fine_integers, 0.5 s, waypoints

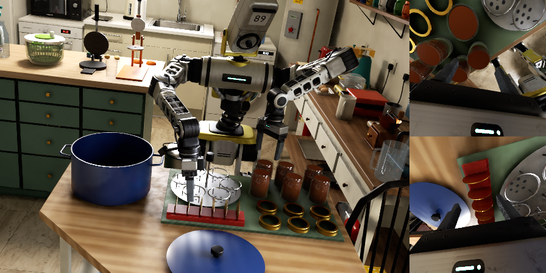R 630 -141 101, 11 14 -98, -99 -1 -11, 82. L 366 128 148, 0 0 -100, -76 -65 0, 83. Base. Camera 1859 -167 817, -92 4 -39, -1 99 12
62969,-14131,10059,-21102,20787,372,8200,36573,12812,14805,-28482,13177,3,8300,0,0,0

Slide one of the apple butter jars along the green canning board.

62966,-14119,10063,-21103,20784,372,8200,36412,12600,8575,-28542,13215,-32,8000,3,-3,0
